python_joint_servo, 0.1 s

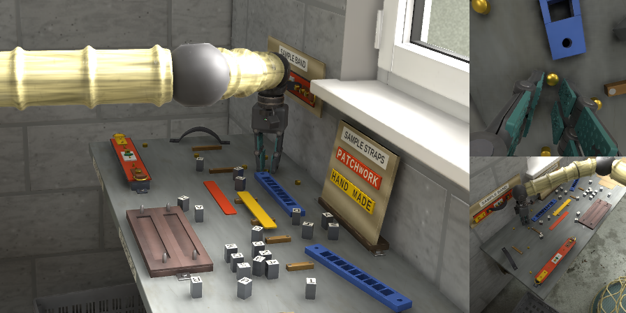R joints 93 21 78 72 -85 -80 -1, 899 -34 19, 0 -1 -100, -78 62 -1, 22. Torso joints 490. Camera 88 -1552 612, 41 86 -32, 91 -42 4
arm.servo_j([1.615, 0.365, 1.353, 1.259, -1.476, -1.394, -0.019])
arm.gripper.move(0.022)
torso.move(0.490)

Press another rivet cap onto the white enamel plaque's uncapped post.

arm.servo_j([1.615, 0.366, 1.353, 1.258, -1.475, -1.394, -0.020])
arm.gripper.move(0.000)
